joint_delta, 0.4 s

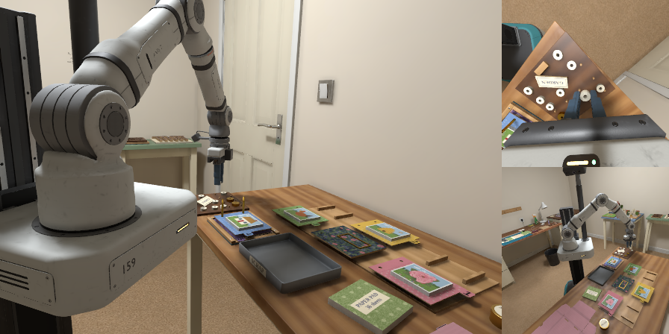R joints -93 48 92 0 40 86, 29 593 70, 0 1 -100, -12 99 1, 19. Torso joints 542. Base. Camera 477 -403 363, -31 93 -22, 94 32 4

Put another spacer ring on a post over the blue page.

R543441589500474610492 B500500500
